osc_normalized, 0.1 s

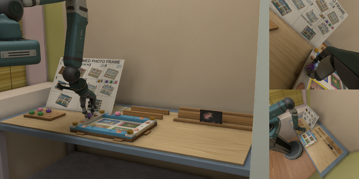R 438 137 863, 2 -2 -100, 94 34 1, 13, tips 16 26 124, 16 64 125, 6 45 62. Base. Camera -268 -1136 1259, 60 78 -19, 79 -61 -1

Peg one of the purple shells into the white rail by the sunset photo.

[0.000, 0.000, 0.006, 0.000, 0.000, 0.000, 1.00, -0.012, -0.056, 0.012, -0.006, 0.050, 0.012, 0.000, -0.007, 0.007, 0.000, 0.000, 0.000]
